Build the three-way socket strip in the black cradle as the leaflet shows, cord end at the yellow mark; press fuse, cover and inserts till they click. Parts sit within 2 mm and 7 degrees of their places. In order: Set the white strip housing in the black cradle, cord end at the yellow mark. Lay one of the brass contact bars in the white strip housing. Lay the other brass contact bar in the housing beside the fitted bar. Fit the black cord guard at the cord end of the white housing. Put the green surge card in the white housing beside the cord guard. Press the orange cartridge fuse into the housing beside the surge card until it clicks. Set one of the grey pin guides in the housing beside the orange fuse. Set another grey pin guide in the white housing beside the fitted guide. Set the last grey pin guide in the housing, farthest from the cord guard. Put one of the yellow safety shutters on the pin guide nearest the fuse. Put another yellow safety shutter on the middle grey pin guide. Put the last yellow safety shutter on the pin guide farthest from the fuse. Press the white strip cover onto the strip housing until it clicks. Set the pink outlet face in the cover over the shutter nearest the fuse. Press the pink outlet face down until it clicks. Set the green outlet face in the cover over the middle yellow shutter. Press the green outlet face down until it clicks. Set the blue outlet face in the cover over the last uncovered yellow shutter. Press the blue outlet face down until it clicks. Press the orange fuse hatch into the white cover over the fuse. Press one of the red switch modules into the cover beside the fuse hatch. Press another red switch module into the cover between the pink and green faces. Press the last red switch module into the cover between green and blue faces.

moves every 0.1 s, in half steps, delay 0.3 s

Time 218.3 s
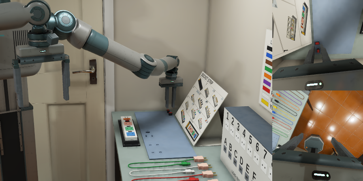C517 R432593524500600500413500450128e347536516 L550685775499600500403500476025e508606701

L502516489500506500500
L501524485
L502526489500506500500
L499526494
L498524499
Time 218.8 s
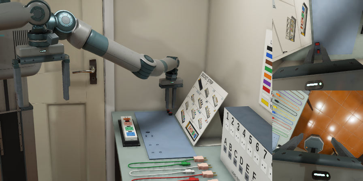C517 R432593524500600500413500450128e347536516 L550687774500600500403500477025e508606701

L498518499
L498512500e487516505
hold
hold
L498498500
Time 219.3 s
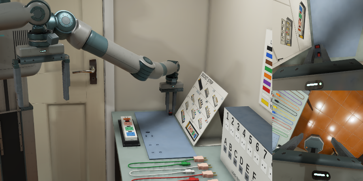C517 R432593524500600500413500450128e347536516 L550692772500600500402499479025e507609702

hold
hold
L498498500500500498485
hold
hold
hold
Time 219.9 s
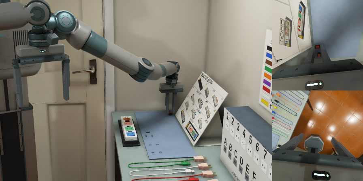C517 R432593524500600500413500450128e347536516 L550693773500600500402500479025e505610702

L496484499
L495460497
L482438486500500500504
L462426462500502500500
L440432436
L423448417498504500500
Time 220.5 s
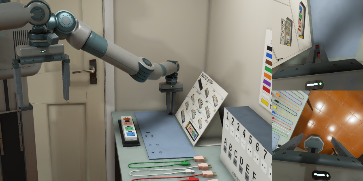C517 R432593524500600500413500450128e347536516 L550691773500600500402500479017e506610701

L412468406499504502500
L407484403499504502500
L407494401499504502500
L405498401499504502500
L404500399499506502500
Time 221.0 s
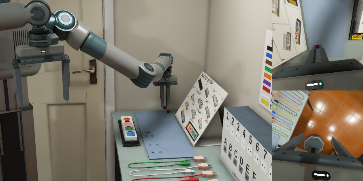C517 R432593524500600500413500450128e347536516 L539679761501600500402501481017e508613682

L404500399
L404500399499506502500
L405500401
L404500399499504502500e468488388
L405500401499504502500e469478386
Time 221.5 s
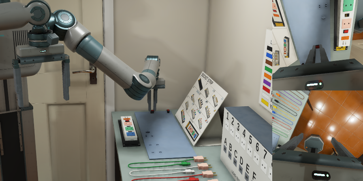C517 R432593524500600500413500450128e348535516 L523678742501600500401501484017e501620658

L408502405
L413504412500504502500
L427510425
L443518443
L463520464
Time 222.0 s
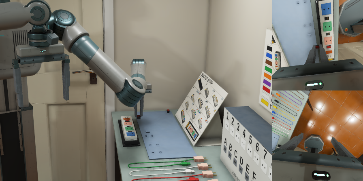C517 R432593524500600500413500450128e348535516 L504679722501600500401501487017e493619636

hold
L490506494
hold
hold
hold
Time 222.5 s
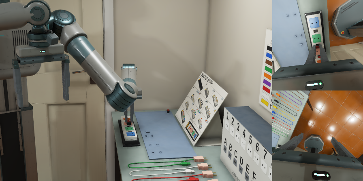C517 R432593524500600500413500450128e348535516 L491682708500600500401500488017e485620625

L498500500
L498504500
L498508500
L498508500
L498508500
L498508500
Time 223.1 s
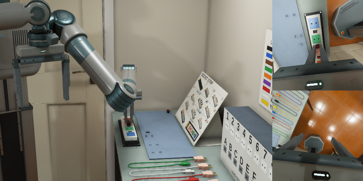C517 R432593524500600500413500450128e348535516 L491683708500600500401500488017e485620624

L498506500
hold
hold
L498506500
L498512500
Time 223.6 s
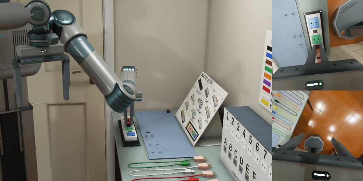C517 R432593524500600500413500450128e348535516 L491685708500600500401500488017e484620624

L498520500
L498526500
L498532500
L498534500
L498530500
L498528500
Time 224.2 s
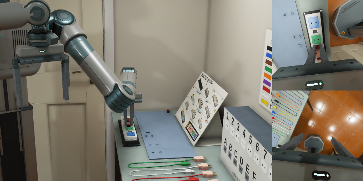C517 R432593524500600500413500450128e348535516 L491687708500600500401500488017e484621624

L498516500
L498502500
L498498500
hold
hold
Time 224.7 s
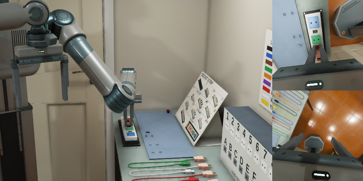C517 R431593524500600500413500450128e348535516 L491687708501600501401501488017e483621624

hold
hold
hold
L498498500500500500510
L498498500500500500508
hold
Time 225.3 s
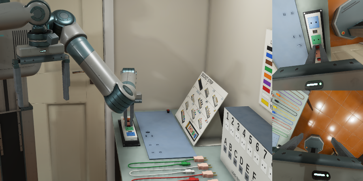C517 R432593524500600500413500450128e348535516 L491687708500600500401500488017e484621624

hold
L498490500
L496476501
L508466515500496498500
L525470537500488498500
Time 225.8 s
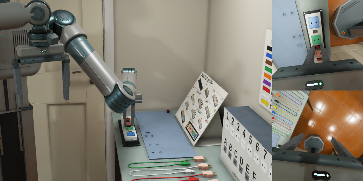C517 R432593524500600500413500450128e348535516 L491687708500600500401500488025e484621624

L549480567500474500500
L567490591498460500500
L577494607498446500500
L580496615500436500500e581462608
L582496614500428500500
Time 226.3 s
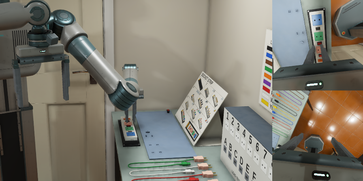C517 R432593524500600500413500450128e348535516 L495682712500600500402500482025e489619629

L582496614502424500500
L582496614501420498500
L582498614501418498500
L582498614501418498500
L582496614502418500500
